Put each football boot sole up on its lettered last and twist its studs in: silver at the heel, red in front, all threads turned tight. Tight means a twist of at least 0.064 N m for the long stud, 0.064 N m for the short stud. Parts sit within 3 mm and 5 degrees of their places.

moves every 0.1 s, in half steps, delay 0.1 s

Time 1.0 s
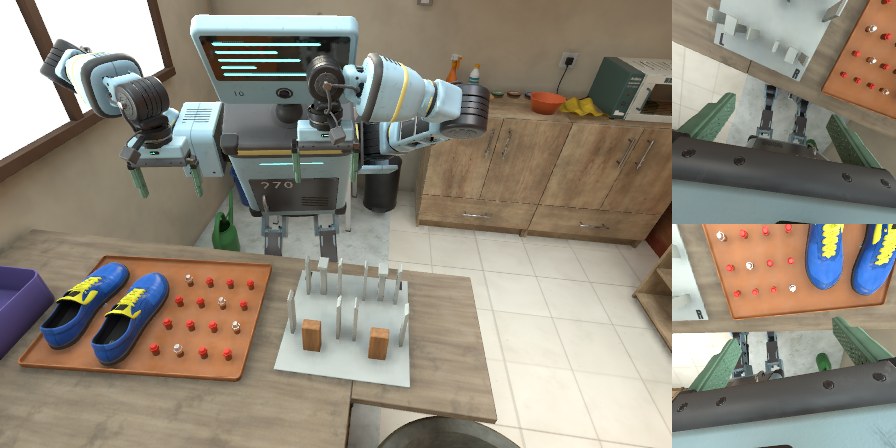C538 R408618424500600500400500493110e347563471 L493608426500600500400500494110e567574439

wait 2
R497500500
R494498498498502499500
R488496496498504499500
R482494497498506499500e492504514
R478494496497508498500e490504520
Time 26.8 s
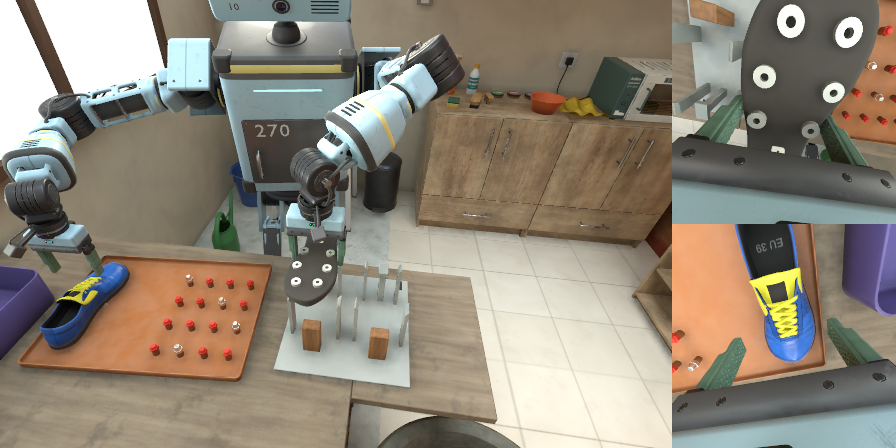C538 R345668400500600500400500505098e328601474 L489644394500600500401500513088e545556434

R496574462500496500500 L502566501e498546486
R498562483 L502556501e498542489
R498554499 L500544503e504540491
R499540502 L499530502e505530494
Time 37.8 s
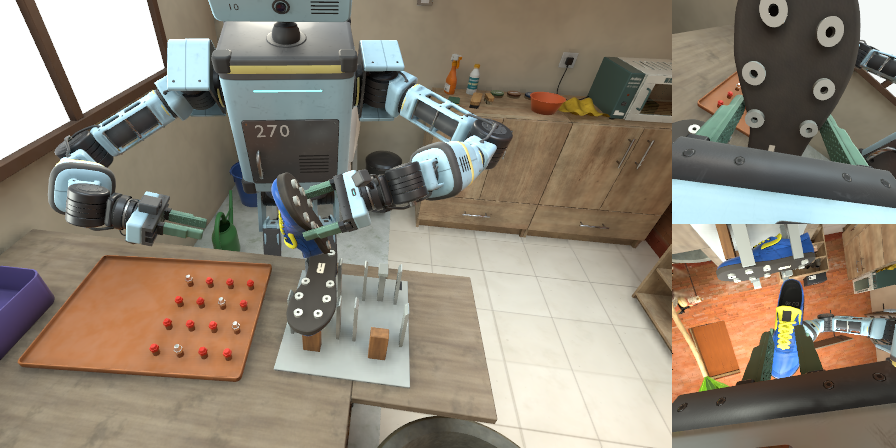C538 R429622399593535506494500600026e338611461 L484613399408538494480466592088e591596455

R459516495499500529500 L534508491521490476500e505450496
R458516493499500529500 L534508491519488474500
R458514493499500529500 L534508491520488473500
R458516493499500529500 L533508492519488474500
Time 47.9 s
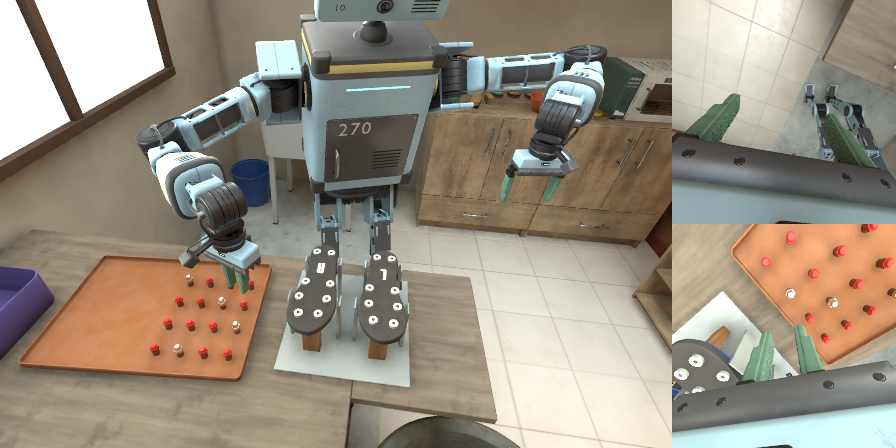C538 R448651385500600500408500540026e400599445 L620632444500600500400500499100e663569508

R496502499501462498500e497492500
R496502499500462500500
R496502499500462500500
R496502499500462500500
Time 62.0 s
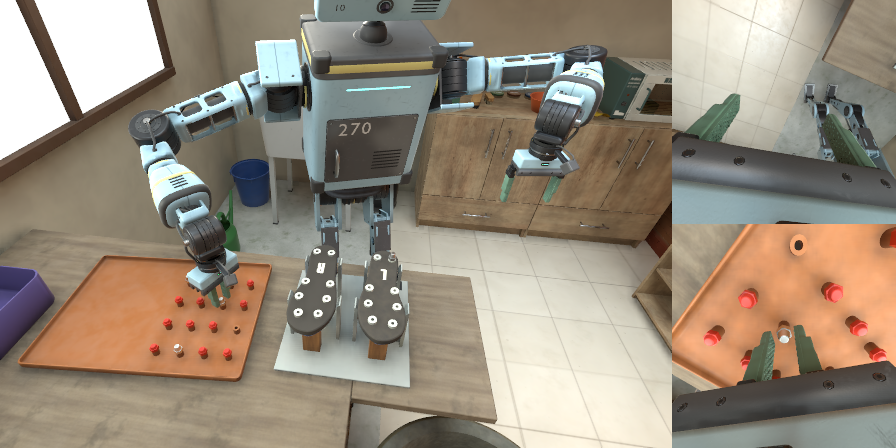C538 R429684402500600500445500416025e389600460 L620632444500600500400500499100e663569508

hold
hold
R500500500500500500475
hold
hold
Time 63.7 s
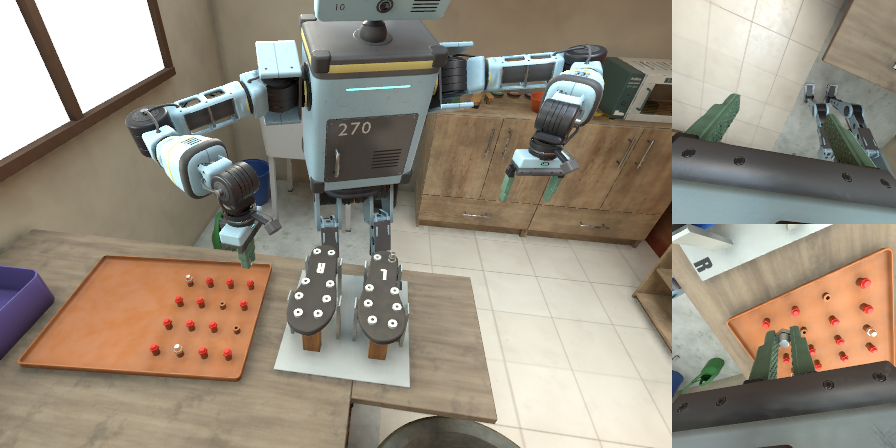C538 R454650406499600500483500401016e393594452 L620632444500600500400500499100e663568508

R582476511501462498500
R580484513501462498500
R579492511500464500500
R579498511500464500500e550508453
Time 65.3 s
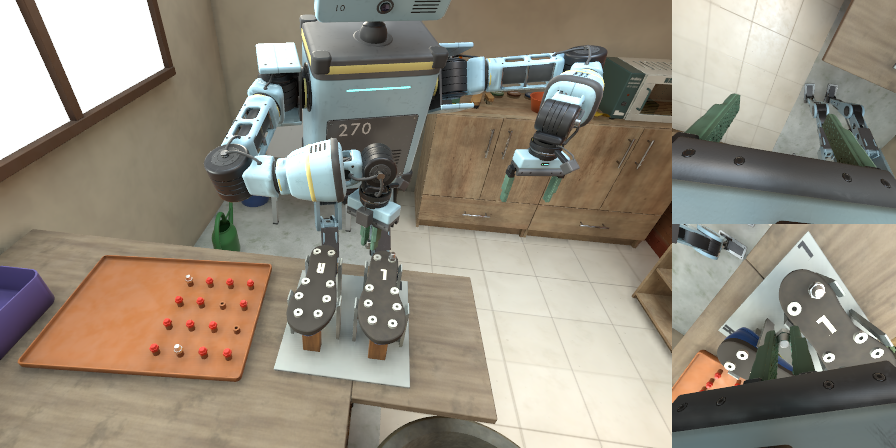C538 R525647417499600500584500445016e447601420 L620632444500600500400500499100e663569508

R525500504498488499500
R509500502
hold
hold
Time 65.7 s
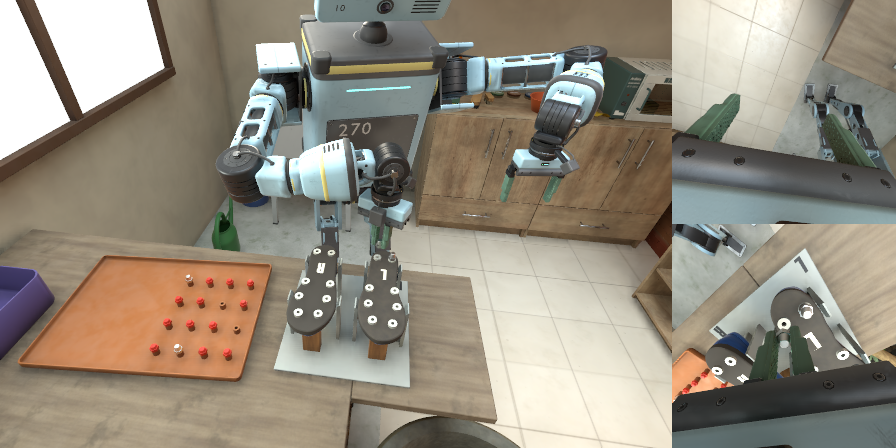C538 R527647417500600499585500448016e451601420 L620632444500600500400500499100e663569508

hold
R498516499502498501500
R497532498
R498532499
R498524499
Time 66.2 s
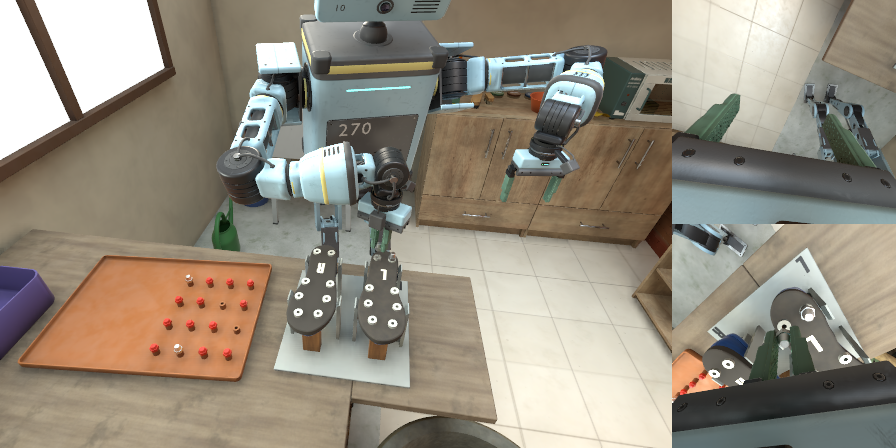C538 R527651417499600500586501449016e450604420 L620632444500600500400500499100e663569508

R500520500
R500518500500506500500e498502503
R500510500500532500500e499502502
R500502500498562499500
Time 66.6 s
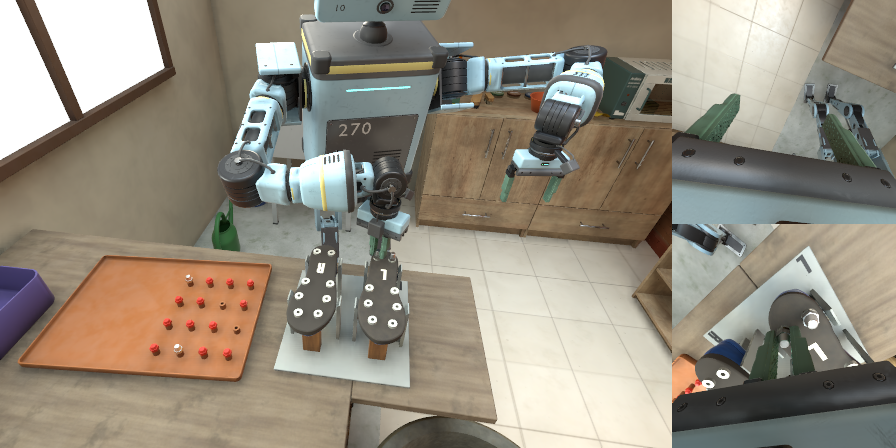C538 R527655417500600500580500440016e450605421 L620632444500600500400500499100e663568508

R500502500500584500500
R500502500500600500500
R500502500497606500500
R500502500497606500500
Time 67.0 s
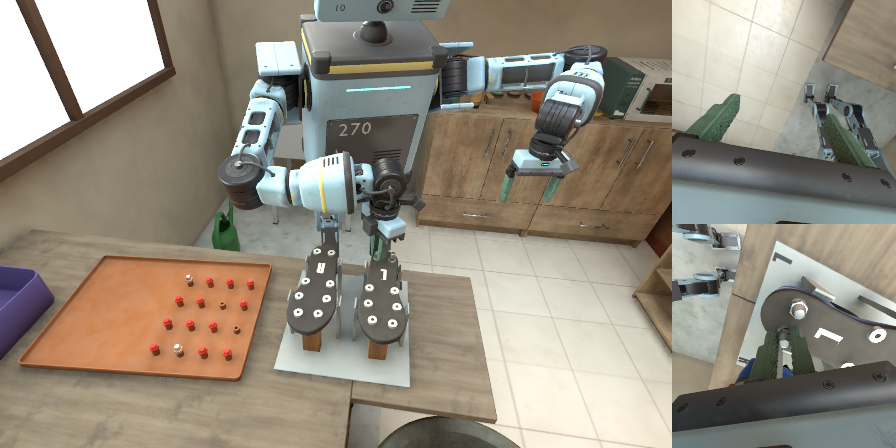C538 R527655416500600500530500405016e450609422 L620632444500600500400500499100e663569508

R500502500500608500500e504514505
R500500500500608500500
R498500499497608500500
R498500499497608500500
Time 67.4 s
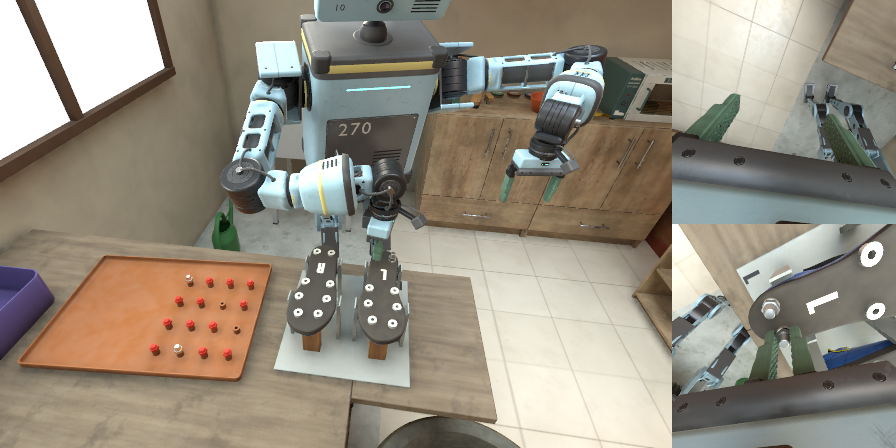C538 R527655416500600500451500413016e451613423 L620632444500600500400500499100e663569508

R498500499499606502500
R498500499499604502500e504512505
R500500497497600500500e495484494
R500500497497592500500e491470488
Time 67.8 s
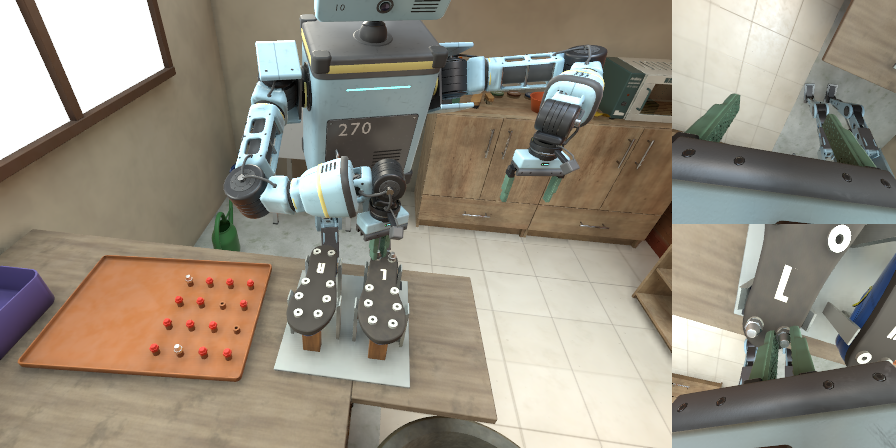C538 R526655416500600501403500475016e451614424 L620632444500600500400500499100e663569508

R498500499497580500500
R498500499497568500500
R500500500497552500500e498494499
R500500500500538500500e496478492
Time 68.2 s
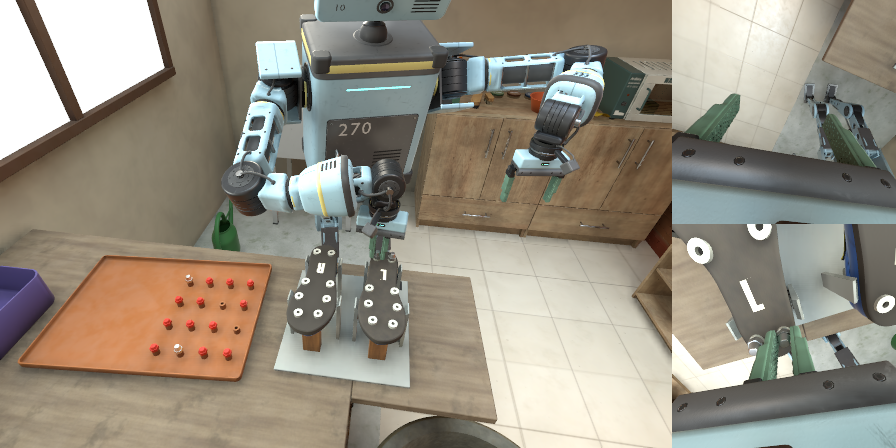C538 R526655416500600500405500532016e451612423 L620632444500600500400500499100e663569508

R500500500500520500500
hold
hold
R500500500500502500500
hold
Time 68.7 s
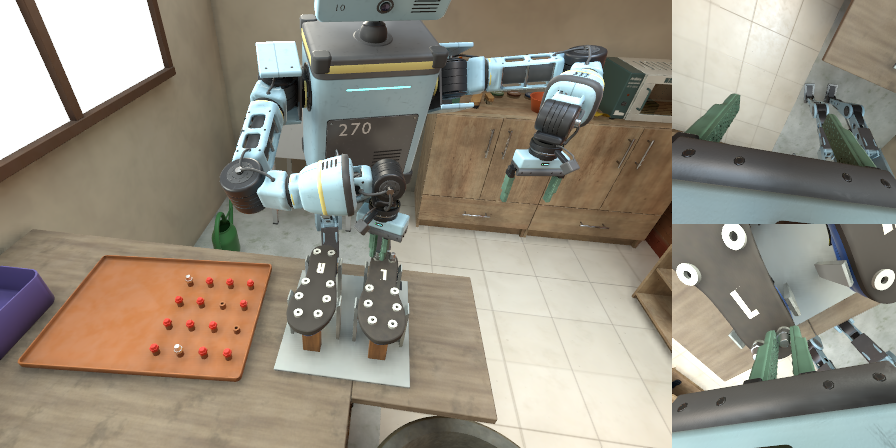C538 R526655416500600500410500543016e450611423 L620632444500600500400500499100e663569508

R500500500500506500500
R500500500500514500500
R500500500500516500500
hold
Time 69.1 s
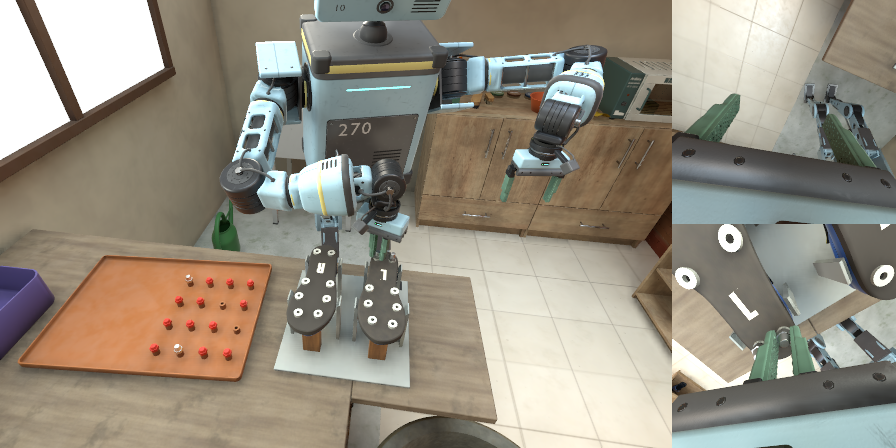C538 R526655416500600500414500551016e450611423 L620632444500600500400500499100e663569508

hold
R498500499500500500510
R498500499500500500509
hold
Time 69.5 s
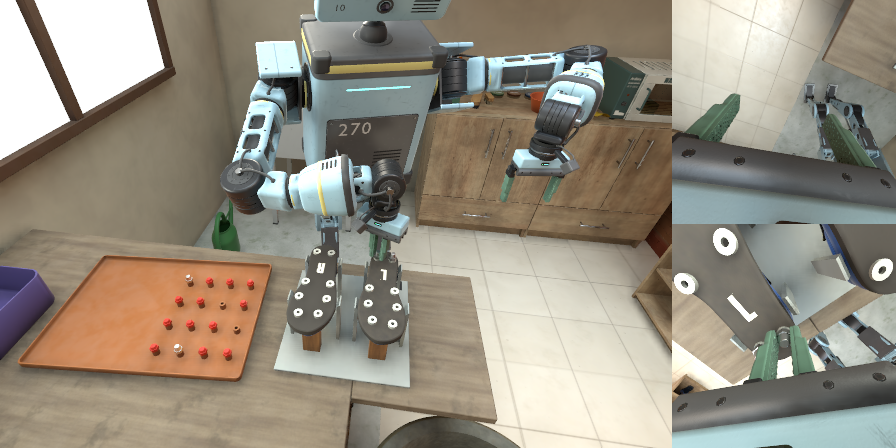C538 R526655416500600500414500551026e450611423 L620632444500600500400500499100e663569508

hold
R500496500
R491474496500496500500
R480454487500490500500e481458488
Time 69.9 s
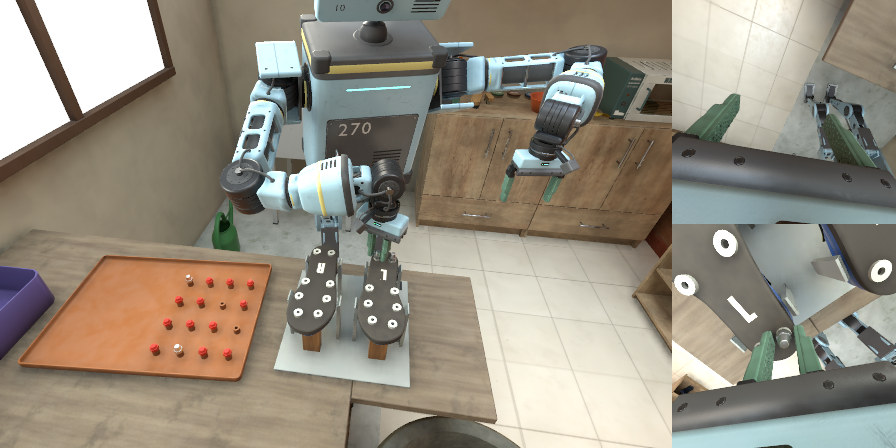C538 R526654416500600500414500551025e450610423 L620632444500600500400500499100e663569508

R461460476500480500500e460444490
R441476466500470500500e443460500
R430488460503464500500
R428498459503462500500
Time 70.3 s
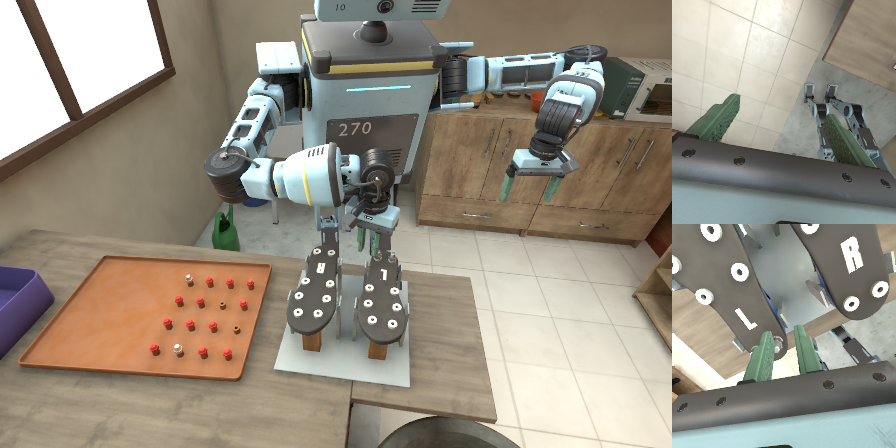C538 R516647410500600500406500535025e438602422 L620632444500600500400500499100e663569508

R429498457500462500500
R428500459500464500500
R428500459500464500500
R428500459502464501500
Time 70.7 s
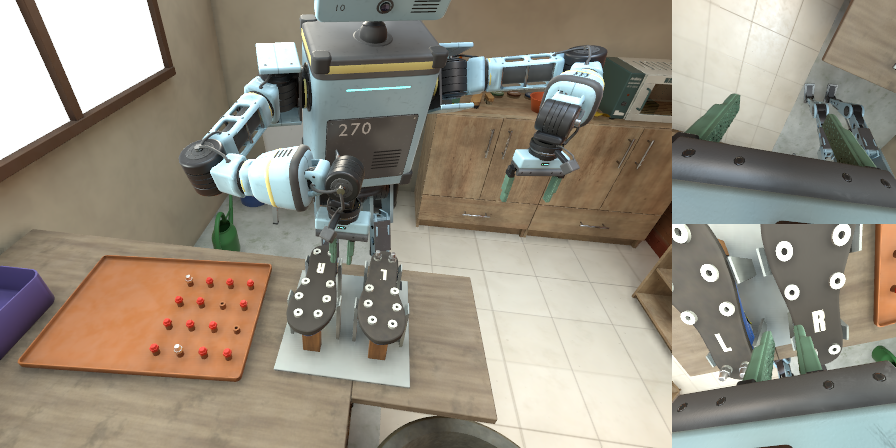C538 R500647400500600500400500507025e426600426 L620632444500600500400500499100e663569508

R428500459502462501500
R428500459500462500500
R430500460500464500500e463484520
R430500460500464500500e467484518
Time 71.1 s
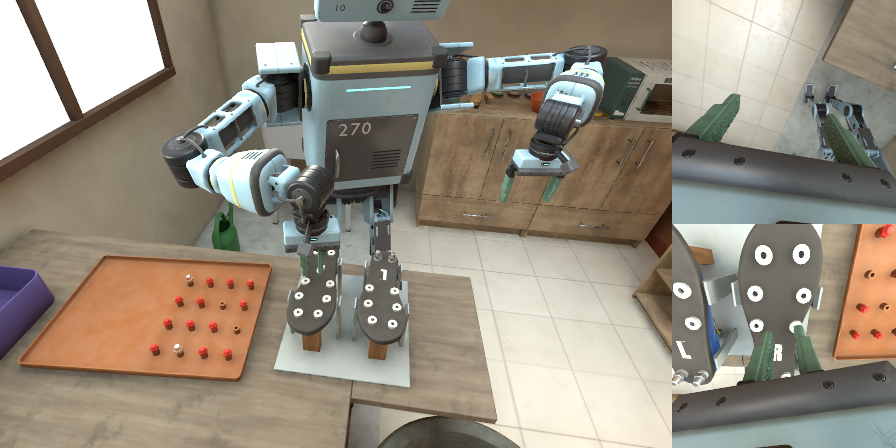C538 R484647391500600500402500478025e417597431 L620632444500600500400500499100e663569508

R428500459500462500500e471488516
R428504459502462501500e475492514
R431500459500462500500
R430502460500462500500
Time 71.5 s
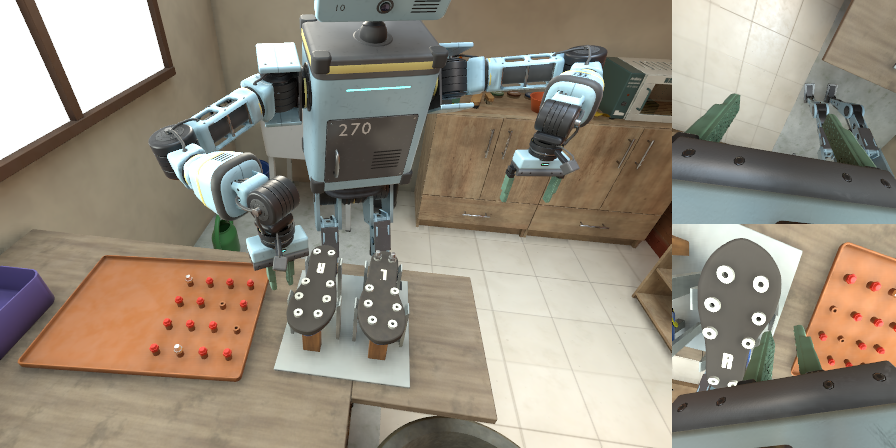C538 R467647381500600500414500448025e411595434 L620632444500600500400500499100e663569508

R428510459500464500500
R430522460500464500500
R436548465500466500500
R445574469500470500500
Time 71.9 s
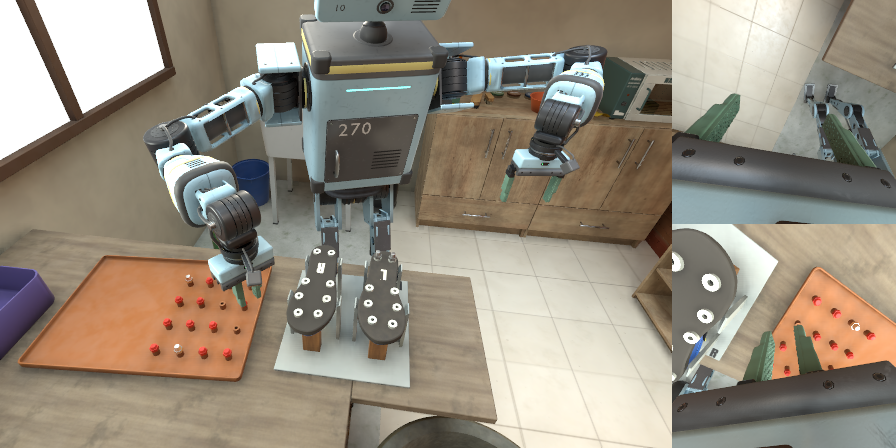C538 R453650373500600500429500429025e409596436 L620632444500600500400500499100e663569508

R455592477500476500500
R463596480500482500500
R472582484500486500500
R480562490499488502500
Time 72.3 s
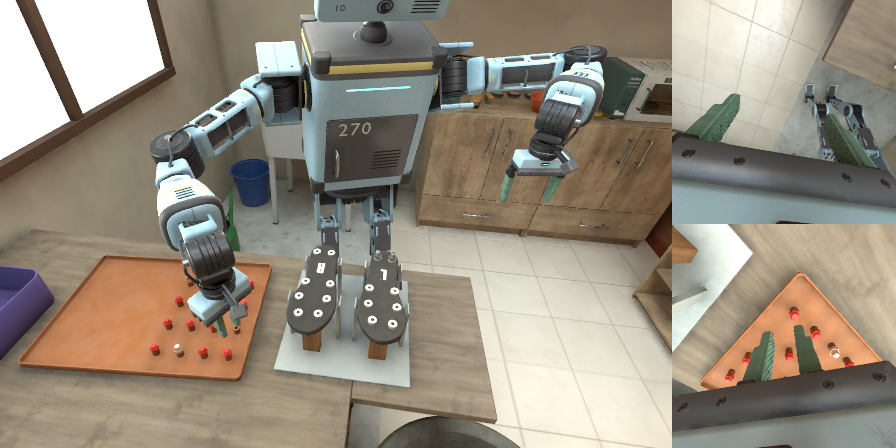C538 R443670367500600501442501418025e412603436 L620632444500600500400500499100e663569508

R491534496
hold
hold
R500500500500500500500
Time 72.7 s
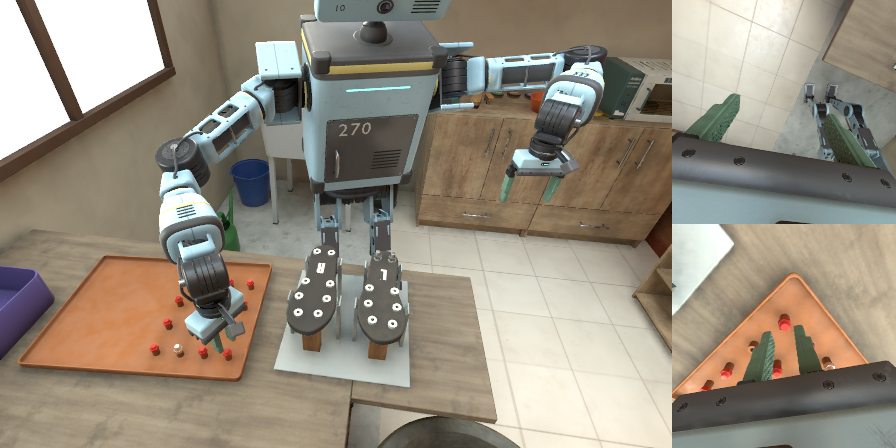C538 R441676366500600500446500416025e412605435 L620632444500600500400500499100e663569508

hold
R500504500
R500520500
R498538499
R498540499
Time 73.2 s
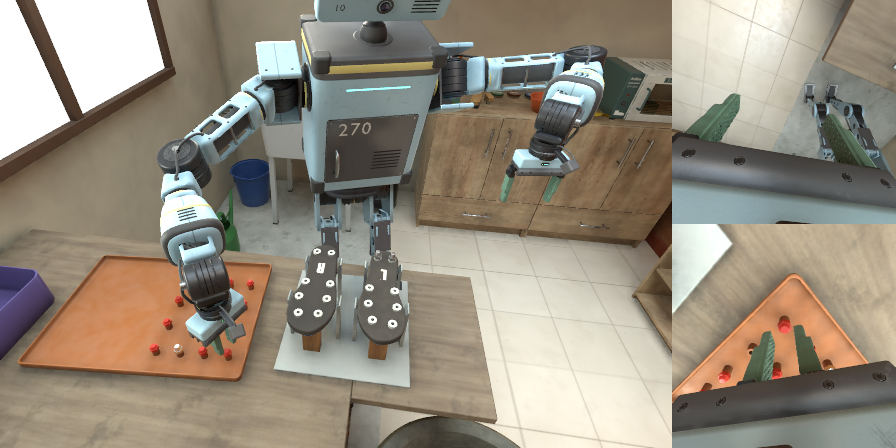C538 R441681366500600500446500416025e414607435 L620632444500600500400500499100e663569508

R500532500
R499518502
hold
hold
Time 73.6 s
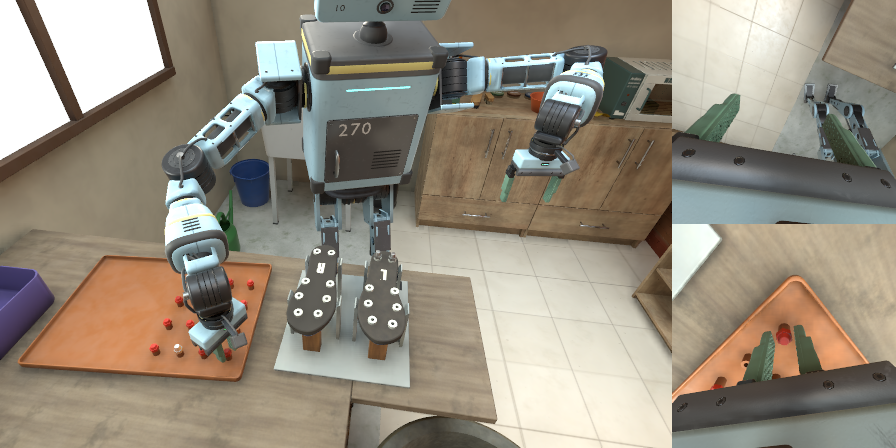C538 R441685366500600500446500416025e415609435 L620632444500600500400500499100e663569508

R500500500500500500475
hold
hold
hold
